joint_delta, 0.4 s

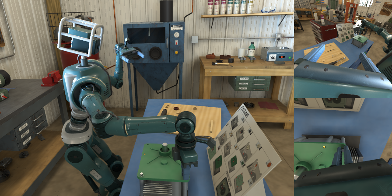R joints 73 80 -60 56 -100 98 -22, 381 -681 135, 2 -1 -100, -7 -100 1, 9. L joints 43 42 14 133 -75 85 -4, 347 173 391, 41 -88 -24, -91 -39 -12, 110. Torso joints 393. Base. Camera 142 -1270 682, 17 91 -37, 98 -20 -4

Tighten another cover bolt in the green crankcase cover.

R504503489505507498999491 L495499504501500501498500 T501 B500500500
